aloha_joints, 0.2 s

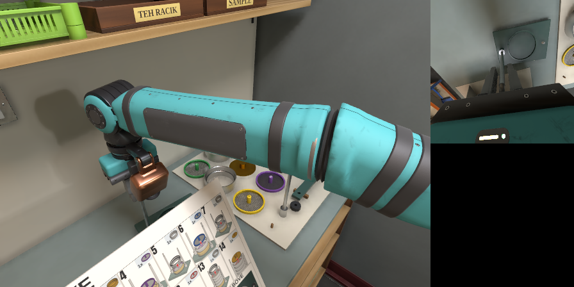R joints -28 14 80 0 86 -161, 716 349 987, 0 0 -100, 16 -99 0, 23. Base. Camera 252 413 1407, 71 -43 -56, -54 -84 -3
[-0.491, 0.245, 1.392, -0.003, 1.500, -2.807, 0.21, 0.000, 0.000, 0.000]

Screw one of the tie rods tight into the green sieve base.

[-0.490, 0.246, 1.392, -0.002, 1.500, -2.856, 0.21, 0.000, 0.000, 0.000]
